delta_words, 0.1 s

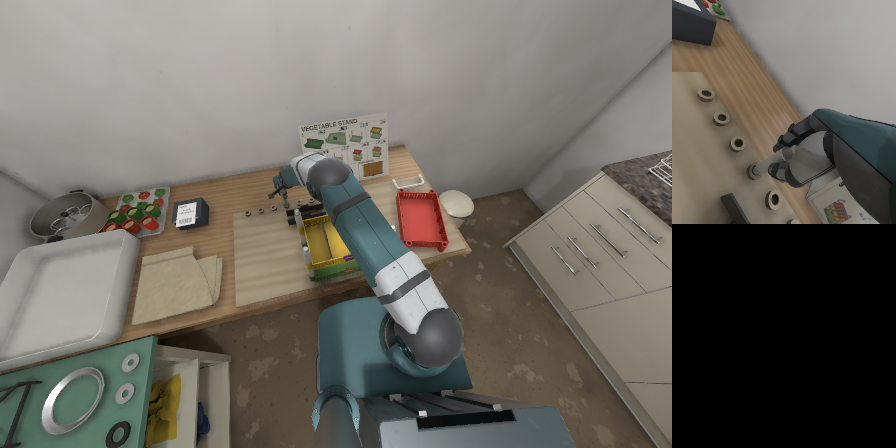R -234 799 661, 0 100 0, -54 0 84, 14, tips 15 32 124, 24 61 125, 6 61 125. Base. Head -4 58. Camera 895, 0 84 54, 100 0 0

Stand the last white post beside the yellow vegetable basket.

R right 7 up 24 near 3 tipaway 0 close 14t502514496i499492498m500495498 B500500500
